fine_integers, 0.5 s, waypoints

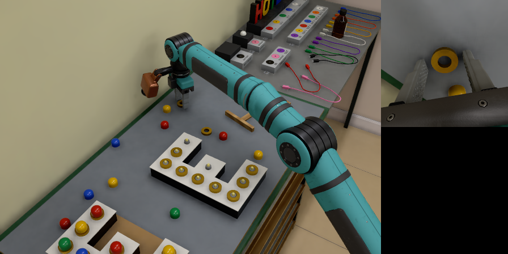R 1055 -294 29, 1 0 -100, -90 44 -1, 50. Camera 309 613 927, 46 -59 -66, -80 -60 -2
105531,-29446,2858,-16638,26591,-54,4983

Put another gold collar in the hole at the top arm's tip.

105529,-29459,2431,-16645,26599,-18,2283
